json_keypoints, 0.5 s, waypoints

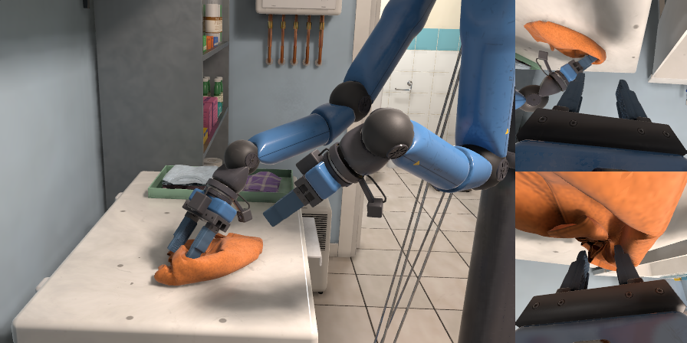R 602 212 50, 48 45 -76, -74 66 -7, 42. L 417 325 188, 68 -28 -68, 37 93 0, 52. Base. Camera 433 1150 502, 3 -96 -29, -100 -4 2
{"right": {"points": [544.9, 157.8, 141.0, 625.3, 191.2, 52.7, 578.9, 232.5, 48.1]}, "left": {"points": [334.5, 358.4, 269.5, 430.1, 358.8, 188.5, 403.1, 292.0, 188.4]}, "base": [0.0, 0.0, 0.000]}

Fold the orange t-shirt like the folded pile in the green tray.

{"right": {"points": [550.6, 156.4, 204.3, 629.0, 185.2, 111.0, 571.3, 226.7, 102.7]}, "left": {"points": [334.3, 358.3, 269.7, 429.9, 358.7, 188.7, 403.0, 292.0, 188.6]}, "base": [0.0, 0.1, 0.000]}
